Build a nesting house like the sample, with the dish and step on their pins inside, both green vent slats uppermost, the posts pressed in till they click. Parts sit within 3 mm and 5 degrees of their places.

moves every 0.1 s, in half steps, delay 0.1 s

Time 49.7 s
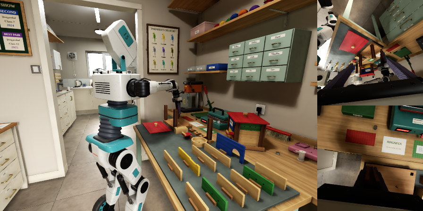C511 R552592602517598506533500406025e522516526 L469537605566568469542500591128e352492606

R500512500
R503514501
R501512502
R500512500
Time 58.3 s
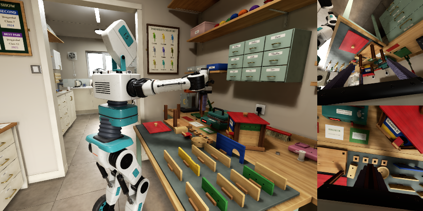C511 R579557508500600500533500406026e549505441 L469537605566568469542500591128e352492606

R474408601
R473424609
R471450619
R472488614
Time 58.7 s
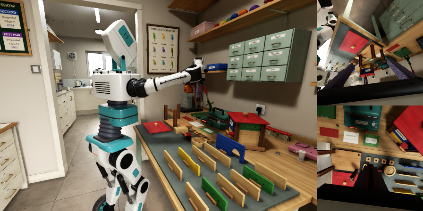C511 R573538530499600499533500406026e550494464 L469537605566568469542500591128e352492606

R478530597
R486572564e498518543
R496608528e510536501
R500628507
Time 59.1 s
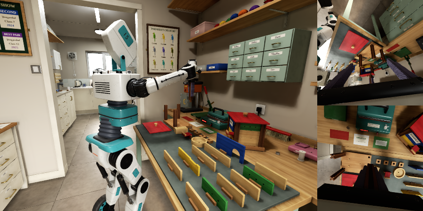C511 R568543551500600499533499406026e547493482 L469537605566568469542500591128e352492606

R502632499
R501632497
R499628498
R502610499
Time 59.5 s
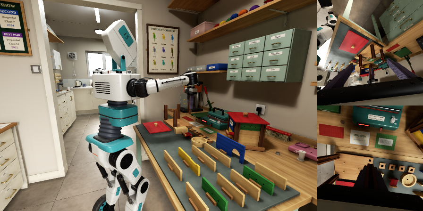C511 R568571552500600499533499406026e551504479 L469537605566568469542500591128e352492606

R502580499
R500546500
R500518500
R500502500
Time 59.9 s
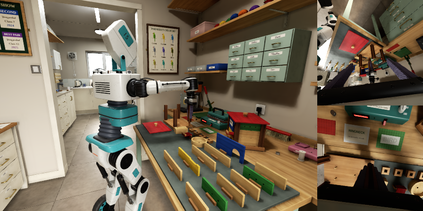C511 R568589552500600500533500406026e551512480 L469537605566568469542500591128e352492606

hold
hold
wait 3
R500500500500498500500
R500502500
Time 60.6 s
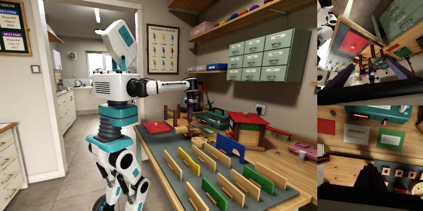C511 R568590552500600500533500406026e551512479 L469537605566568469542500591128e352492606

R500506500
R500510500
R500512500
R500512500
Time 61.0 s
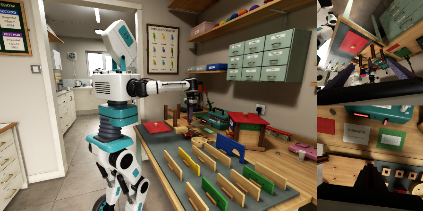C511 R568591552500600500534500406026e551513480 L469537605566568469542500591128e352492606

R500510500
R500510500
R500514500
R500512500
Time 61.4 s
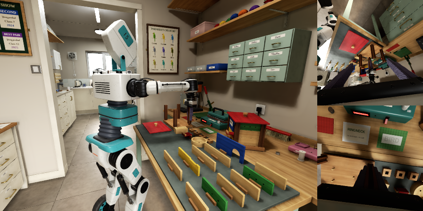C511 R568594552500600500534500406026e551514480 L469537605566568469542500591128e352492606

R500510500
R500512500
R500512500
R500512500
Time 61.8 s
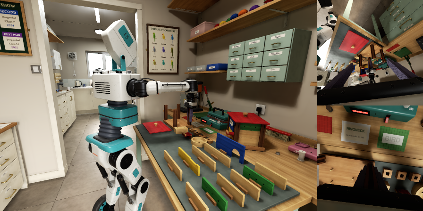C511 R568596552500600500534500406026e551515480 L469537605566568469542500591128e352492606

R500514500
R500518500
R500524500
R500526500
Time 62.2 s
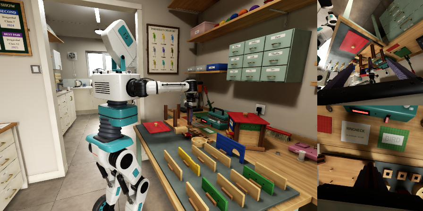C511 R568596552500600500533500406026e551515480 L469537605566568469542500591128e352492606

R503502501
hold
R501502502
hold
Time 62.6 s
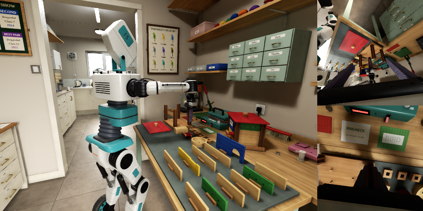C511 R568596552500600500534500406026e551516480 L469537605566568469542500591128e352492606

hold
hold
R500500500
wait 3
R500500500500500500520
hold
hold
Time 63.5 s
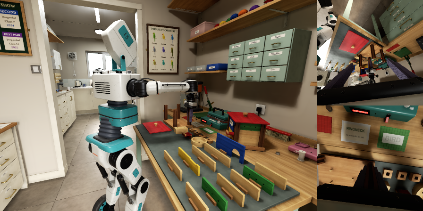C511 R568596552500600500533500406026e551516480 L469537605566568469542500591128e352492606

hold
hold
hold
hold
R501486502
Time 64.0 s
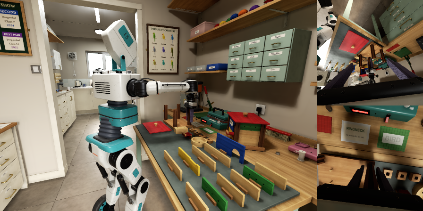C511 R568596552500600500534500406046e551516480 L469537605566568469542500591128e352492606

R501466502
R500432500
R499400498
R499390498
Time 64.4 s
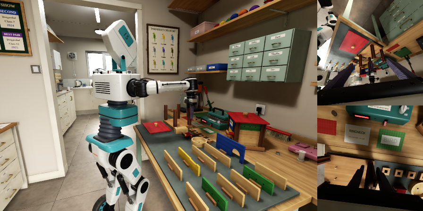C511 R568586552500600500534500406046e551512479 L469537605566568469542500591128e352492606

R499400498
R502420487498502501500
R504440475498506501500
R507466440500514500500
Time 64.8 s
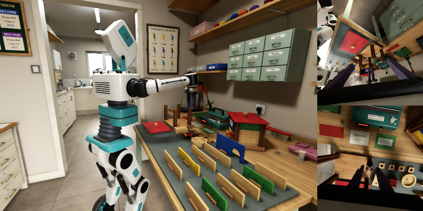C511 R568566550500600500532500405046e551504478 L469537605566568469542500591128e352492606

R509486404500524500500
R511502380500530500500
R511514373499532503500
R513522372499534503500
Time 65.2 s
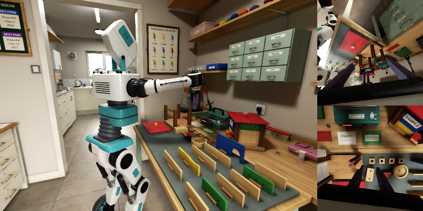C511 R570563529500600501515501401046e552504460 L469537605566568469542500591128e352492606

R512524370498534501500
R512526370498534501500
R512526370498532501500
R512526370498532501500
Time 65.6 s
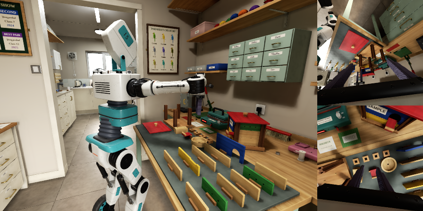C511 R573568501500600501489501401046e547510434 L469537605566568469542500591128e352492606

R513526372498534501500
R511526373498534501500
R511526373498532501500e437534428
R512526370498532501500e434536435
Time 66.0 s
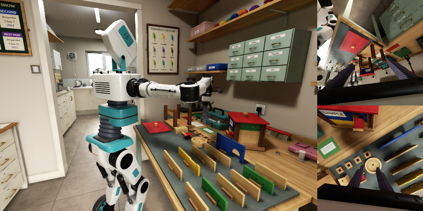C511 R575574473500600501464501407046e535517414 L469537605566568469542500591128e352492606

R512524370498532501500e434532444
R513526372497532499500e438524453
R513526372497534499500e443522462
R513524372500534500500e446516467
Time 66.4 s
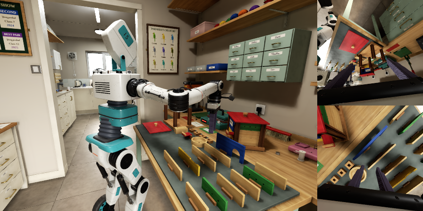C511 R578579445500600501443500418046e521524401 L469537605566568469542500591128e352492606

R513526372500532500500e451510473
R513526372497532499500e464510482
R511526373497532499500e471508487
R513526372497532499500e482506492
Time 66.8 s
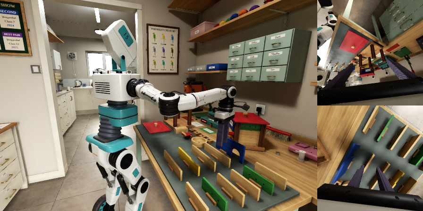C511 R581585417499600501424500435046e510527395 L469537605566568469542500591128e352492606

R513524372497534499500
R513524372497534499500
R512524375499532498500
R512528398499526498500
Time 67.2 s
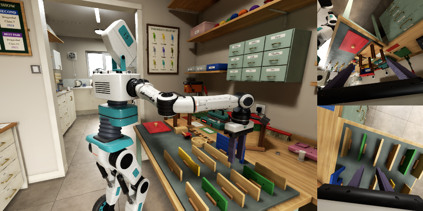C511 R583590388499600501410500456046e508527394 L469537605566568469542500591128e352492606

R509530429497518499500e522506513
R508520463
R506508490497502499500
hold
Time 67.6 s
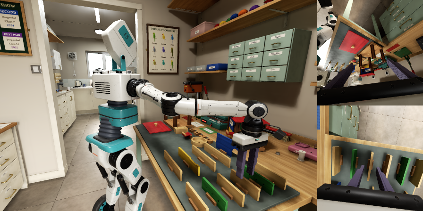C511 R584596375499600501406500466046e513528397 L469537605566568469542500591128e352492606

hold
R502500499
hold
hold
R500534500
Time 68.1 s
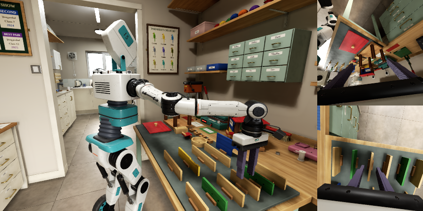C511 R585596375500600500406500467046e513527397 L469537605566568469542500591128e352492606

R498564501
R498554501
R500526500
R500508500
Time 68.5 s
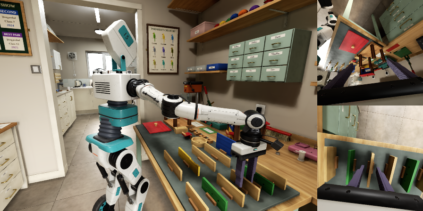C511 R584606375499600500406499467046e513530397 L470537605566568469542500591128e352492606

R500502500
hold
hold
R500500500500500500460
R500500500500500500460
R500500500500500500460
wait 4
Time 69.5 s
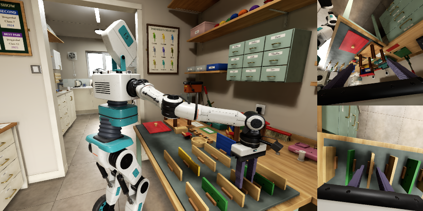C511 R584606375500600500406500466046e513530397 L469537605566568469542500591128e352492606

R500500500500500500460
R500500500500500500480
hold
R500496500
R500478500
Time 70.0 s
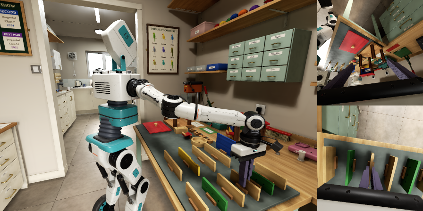C511 R584606375500600500406500467008e513530397 L469537605566568469542500591128e352492606

R498458504
R494432525500494500500e478486487
R489416553500486500500e472488484
R484430586500476500500e472492484
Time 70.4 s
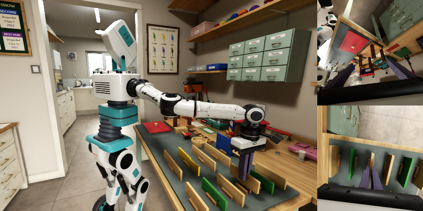C511 R584597377500600500406500465008e511528396 L470537605566568469542500591128e352492606

R478454613501470502500e475502489
R476466625501468502500
R477468630501466502500
R476468628501466502500e506476499
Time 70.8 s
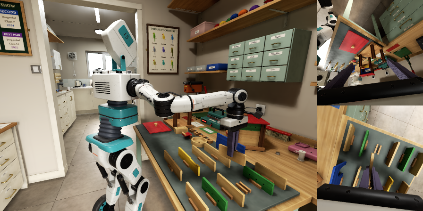C511 R580585399501600499415500447008e505527393 L469537605566568469542500591128e352492606

R477468630504466502500e519478505
R475468631504466502500e529472511
R475466631503466501500e537472515
R475468631501466502500e549482524
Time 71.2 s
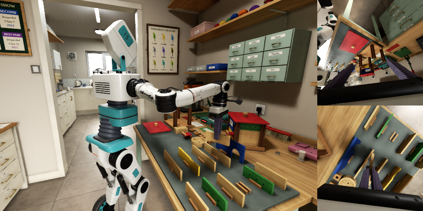C511 R574578427501600499432500427008e508522393 L469537605566568469542500591128e352492606

R477468630501466502500e558488531
R477468630502466503500e566490540
R474468629501466502500e572490551
R477466630503466501500e574484559
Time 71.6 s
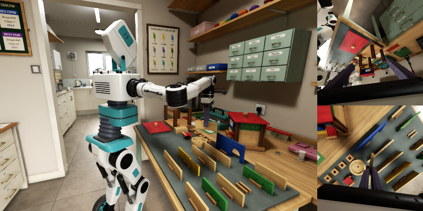C511 R569571455500600499452499412008e520519400 L469538605566568469542500591128e352492606

R476468628503466501500e574484570
R475468626501466502500
R477466627500466500500
R477466627503468501500
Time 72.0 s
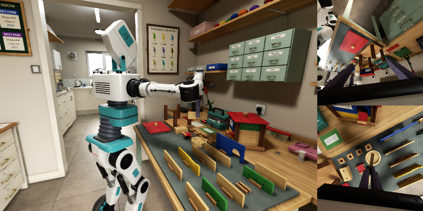C511 R564563482500600499476499403008e536516416 L469537605566568469542500591128e352492606

R476466625503468501500e552468604
R476466625502466499500
R477466627502466499500
R475474626500466500500
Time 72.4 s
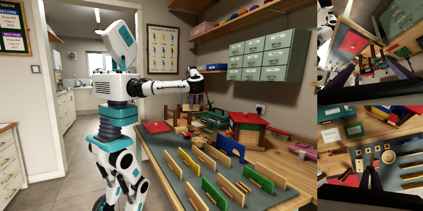C511 R558556510500600499501499400008e549509439 L470537605566568469542500591128e352492606

R475480624502468499500
R479498614502470499500
R482516599503474501500
R489536564503484501500
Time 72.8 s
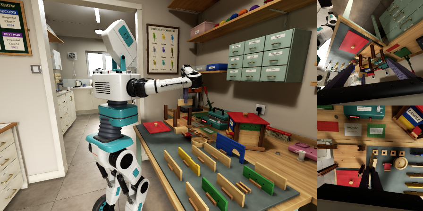C511 R553552537500600499526499403008e552505465 L469537605566568469542500591128e352492606

R497542530503492498500
R502528508
R503510501
R500502500
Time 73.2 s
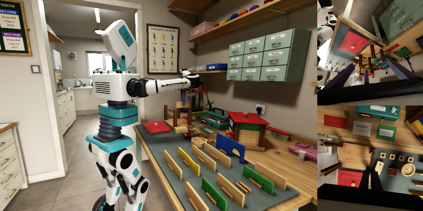C511 R551559546500600500534500406008e552507472 L469537605566568469542500591128e352492606

hold
hold
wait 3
R498502501498502501500
R498506501
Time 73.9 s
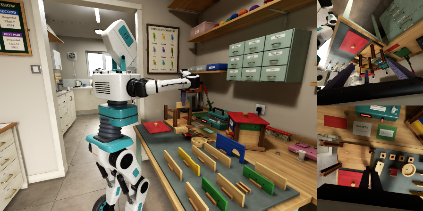C511 R551559546500600500534500406008e552507472 L469537605566568469542500591128e352492606

R498510501
R500512500
R500512500
R500510500
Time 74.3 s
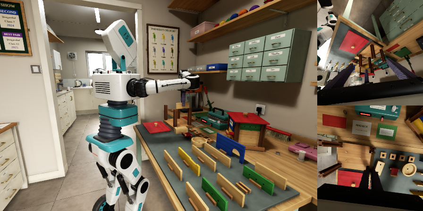C511 R551561546500600499533500406008e552508473 L469537605566568469542500591128e352492606

R500510500
R500512500
R500512500
R500508500
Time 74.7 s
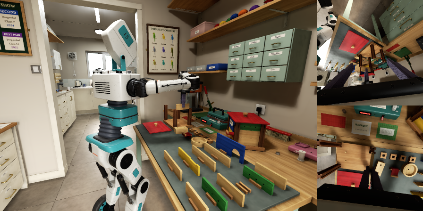C511 R551564546500600499533500406008e552509472 L469537605566568469542500591128e352492606

R500504500
hold
hold
hold
hold
